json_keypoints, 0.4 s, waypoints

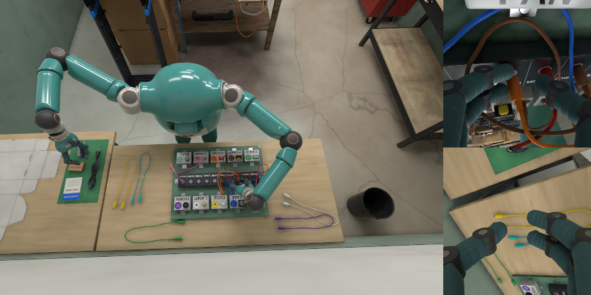R 310 -467 1056, 33 0 -94, -89 32 -32, 19, tips 0 -19 146, 12 18 147, -12 18 147. L 402 254 881, -56 -20 -81, 6 -98 20, 24, tips 0 27 147, 12 -11 145, -12 -16 147. Base. Camera 643 164 1951, -38 1 -93, 4 100 -1
{"right": {"points": [270.6, -467.5, 1168.8, 328.0, -473.6, 1061.8, 292.9, -461.2, 1049.4], "thumb": [0.0, -18.7, 145.7], "index": [11.5, 17.9, 147.0], "middle": [-11.5, 17.5, 146.6]}, "left": {"points": [468.6, 277.8, 977.6, 403.2, 232.4, 885.2, 400.6, 275.4, 876.3], "thumb": [0.0, 27.4, 146.8], "index": [11.5, -11.2, 144.8], "middle": [-11.5, -16.1, 146.6]}, "base": [0.0, 0.0, 0.000]}

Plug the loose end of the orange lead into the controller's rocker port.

{"right": {"points": [270.2, -467.8, 1168.9, 327.8, -473.4, 1062.0, 292.4, -461.2, 1049.5], "thumb": [0.0, -18.6, 145.8], "index": [11.5, 17.9, 147.1], "middle": [-11.5, 17.3, 146.6]}, "left": {"points": [470.0, 278.3, 988.5, 403.3, 233.2, 897.0, 400.5, 274.5, 888.5], "thumb": [0.0, 19.9, 145.8], "index": [11.5, -20.2, 147.8]}, "base": [0.0, 0.3, 0.000]}
